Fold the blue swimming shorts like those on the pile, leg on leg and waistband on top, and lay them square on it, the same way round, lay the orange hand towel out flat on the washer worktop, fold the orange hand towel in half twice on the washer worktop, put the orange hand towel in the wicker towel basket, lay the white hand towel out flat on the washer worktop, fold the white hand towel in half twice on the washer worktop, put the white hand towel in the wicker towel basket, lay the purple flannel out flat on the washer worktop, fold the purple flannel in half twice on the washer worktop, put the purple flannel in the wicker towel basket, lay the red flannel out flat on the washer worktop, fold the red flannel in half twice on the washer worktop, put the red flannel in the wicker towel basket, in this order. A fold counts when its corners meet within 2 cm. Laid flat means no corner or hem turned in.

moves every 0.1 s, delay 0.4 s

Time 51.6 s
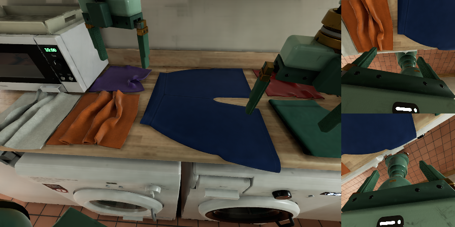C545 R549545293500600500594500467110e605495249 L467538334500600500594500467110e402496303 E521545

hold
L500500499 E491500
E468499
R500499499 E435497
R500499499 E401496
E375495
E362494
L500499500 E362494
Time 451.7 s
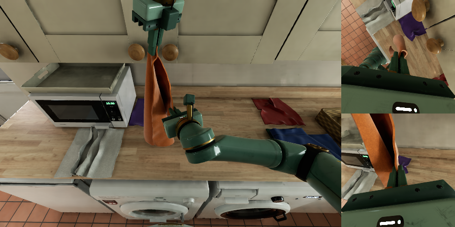C546 R500584341471537588593488536003e586580290 L483539350478595520572502569003e439489293 E500546

R518488495496497492500 L503499495498517502500
R518487495496497492500 L503500495498516502500
R518488495497497492500 L503500495497516502500
R518488495497497492500 L504499495498516503500
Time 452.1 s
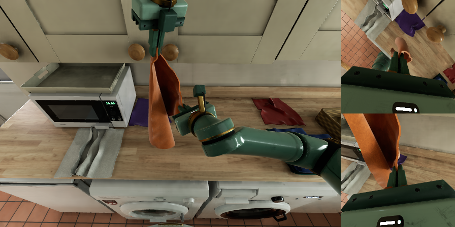C546 R508579338472544585589478541003e593574291 L484539348479595523587507549003e437490294 E500546

R517487495497497492500 L504499495498517503500
R517487495497496491500 L504500495498517503500
R517487494496496491500 L503500495499516503500
R517487495496496491500 L504500495499516503500
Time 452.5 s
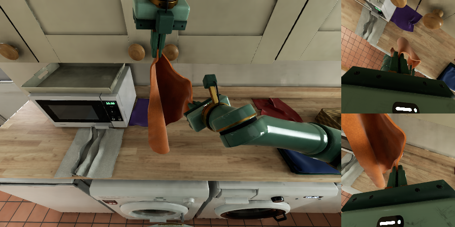C546 R516574336473551582584470546003e599567291 L486539346482595524596511527003e435491294 E500546

R517487496496495490500 L504501495499516504500
R518486497497495490500 L505501494499516504500
R518486497497495491500 L506502494499516504500
R517486496496495491500 L506502494500517504500
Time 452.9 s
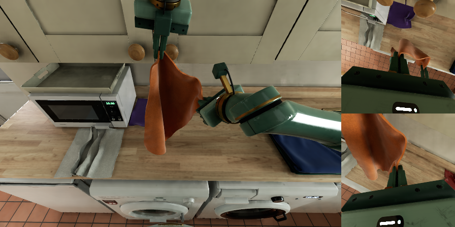C546 R523569334476558577576462552003e605559290 L487539345484595526599516502003e433493295 E500546

R517487497496495490500 L505502494500517504500
R517487497496495490500 L505502494499516503500
R517487497496496491500 L506503495499516503500
R517488498497496491500 L506503494499516504500
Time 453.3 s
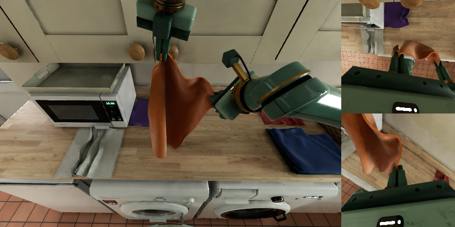C546 R530564333479564574567455559003e609552289 L489540343484595528596521482003e433494296 E500546

R517489498497495490500 L506503494499516504500
R516490498496495490500 L507503494499516504500e500510505
R515491498496495491500 L506503493500516504500
R515492498496495492500 L506503493500516504500
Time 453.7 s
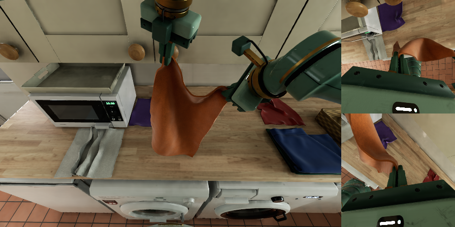C546 R538558332484571568555449566003e614543286 L492542340487594531586527456003e432497298 E500546

R515493497496494492500 L506503494501516504500
R514493497496493493500 L507503493501516504500
R515493498496493493500 L507503493501516504500
R514494498496493493500 L507504493501516505500
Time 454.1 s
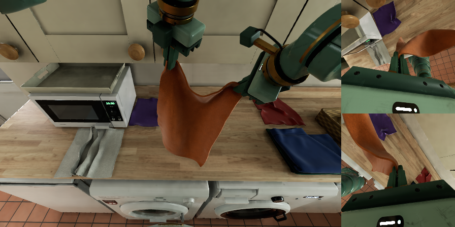C546 R545554331490577563543446573003e617538283 L495543338489594534571531437003e432500300 E500546

R513495498495493493500 L507504493502516505500
R514494499495493493500 L507504492502516504500
R514494499496493493500e505492494 L507505492501516504500
R513495498496493493500 L507505492501516505500e502512505
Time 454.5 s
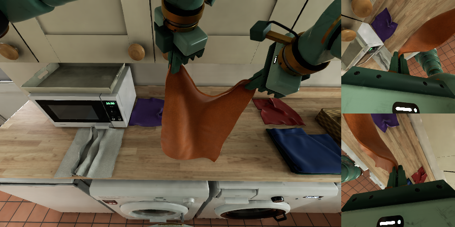C546 R551552330492582557529447580003e619535281 L498545335491592537552536423003e432503301 E500546

R513496498496493493500 L507505492502516505500
R513497499495494494500 L508506492501516505500
R511496500496494494500 L507504493501515504500
R509497499497495495500 L506504493501513503500
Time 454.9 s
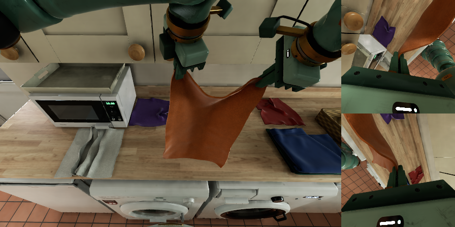C546 R557550330495586551515450585003e621533278 L501547332495591541530541414003e433507303 E500546

R507498499497496496500 L504503494501510503500
R505499499498497497500 L503502496501507502500
R503499500499498498500 L502501498
L501500499500501500500
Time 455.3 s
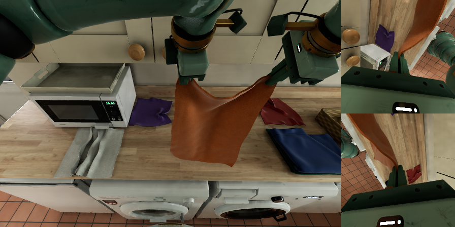C546 R562548330498589546503454589003e621531277 L504549329498590543508543410003e434511304 E500546

hold
R499500499
hold
hold
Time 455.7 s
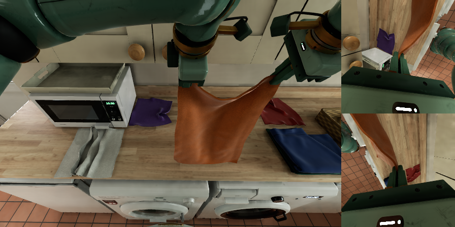C546 R564548330500590544499456590003e621531277 L506550328500590544501544410003e434512305 E500546

hold
hold
hold
hold
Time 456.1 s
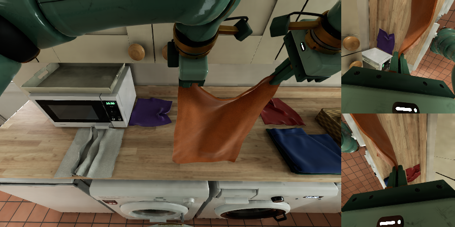C546 R564548330500590544499456590003e621531277 L506550328500590544501544410003e435512305 E500546

hold
hold
hold
hold
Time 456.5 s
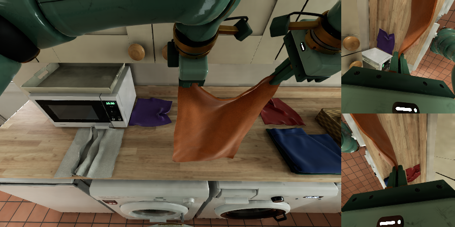C546 R564548330500590544499456590003e621531277 L506550328500590544501544410003e435512305 E500546

hold
hold
hold
hold
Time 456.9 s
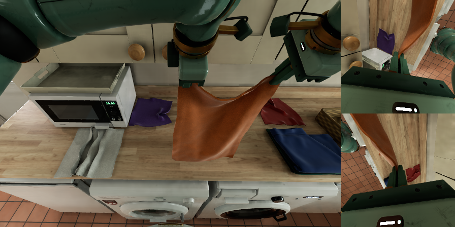C546 R564548330500590544499456590003e621531277 L506550328500590544501544410003e434512305 E500546

hold
hold
hold
hold
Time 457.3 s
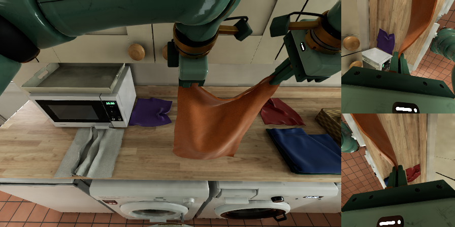C546 R564548330500590544499456590003e621531277 L506550328500590544501544410003e434512305 E500546

hold
hold
hold
hold
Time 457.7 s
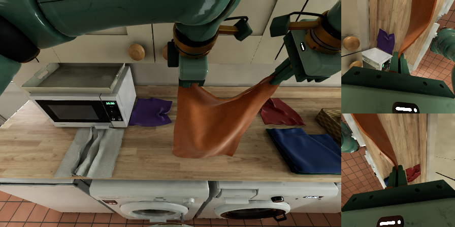C546 R564548330500590544499456590003e621531277 L506550328500590544501544410003e434512305 E500546

hold
hold
hold
hold
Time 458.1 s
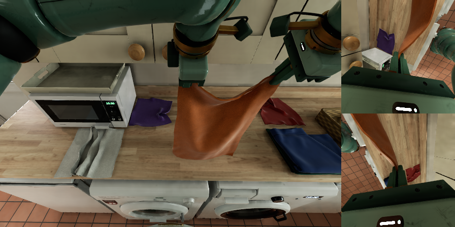C546 R564548330500590544499456590003e621531277 L506550328500590544501544410003e434512305 E500546

hold
hold
hold
hold
